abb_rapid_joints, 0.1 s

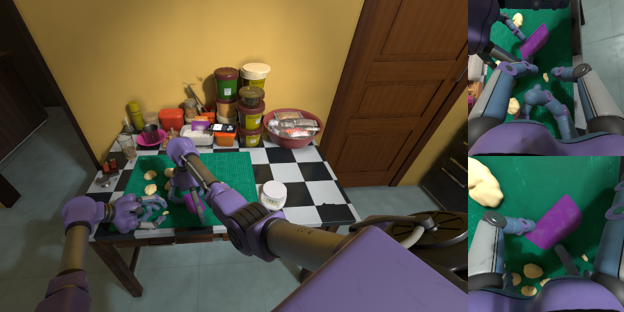R joints 41 -1 51 36 -113 -45, 709 -247 15, 0 -1 -100, 12 99 -1, 63, tips 0 -42 173, 146 0 157, 1 41 173, -146 0 157. L joints 40 -13 41 67 -90 28, 688 -101 40, 3 -76 -64, -100 -4 0, 36, tips 0 27 179, 35 0 179, 0 -28 179, 26 0 114. Camera 89 -48 779, 63 -43 -65, -57 -82 0
T_ROB_R: MoveAbsJ [41.3,-1.1,51.0,35.9,-113.0,-45.3], vmax, fine, tool0;
T_ROB_R: g_MoveTo 62.7;
T_ROB_R: Set_thumb [0.0,-41.5,172.6];
T_ROB_R: Set_index [146.3,0.0,157.3];
T_ROB_R: Set_middle [1.0,40.8,172.5];
T_ROB_R: Set_ring [-146.4,-0.1,157.1];
T_ROB_L: MoveAbsJ [39.8,-13.0,41.5,67.3,-90.3,28.1], vmax, fine, tool0;
T_ROB_L: g_MoveTo 35.6;
T_ROB_L: Set_thumb [0.0,27.4,178.9];
T_ROB_L: Set_index [34.7,0.0,179.0];
T_ROB_L: Set_middle [0.0,-27.9,179.1];
T_ROB_L: Set_ring [25.8,0.0,113.7];

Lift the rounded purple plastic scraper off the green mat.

T_ROB_R: MoveAbsJ [41.2,-1.0,49.5,34.8,-110.8,-46.5], vmax, fine, tool0;
T_ROB_R: g_MoveTo 63.7;
T_ROB_R: Set_thumb [0.0,-41.7,172.9];
T_ROB_R: Set_index [146.4,0.0,157.0];
T_ROB_R: Set_middle [0.1,41.5,173.3];
T_ROB_R: Set_ring [-146.3,-0.1,157.2];
T_ROB_L: MoveAbsJ [39.9,-12.9,41.2,67.3,-90.2,28.0], vmax, fine, tool0;
T_ROB_L: g_MoveTo 35.7;
T_ROB_L: Set_thumb [0.0,28.3,179.8];
T_ROB_L: Set_index [34.4,0.0,178.9];
T_ROB_L: Set_middle [0.0,-28.4,179.4];
T_ROB_L: Set_ring [25.7,0.0,114.1];
